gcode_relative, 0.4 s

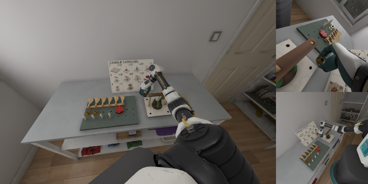R 468 -423 96, 0 0 -100, 24 97 0, 13, tips 15 32 124, 23 58 125, 6 62 125, -10 43 56, -22 42 51. Base. Head -36 45. Camera 71 -54 683, 56 -41 -72, -59 -81 1

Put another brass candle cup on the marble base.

G91 G1 X-5.4 Y-21.3 Z-31.0 A0.0 B0.0 C0.0 S0.0
M100 (thumb) -0.1 5.4 -1.7
M100 (index) -0.7 -2.0 -0.3
M100 (middle) 0.1 -2.9 -0.9
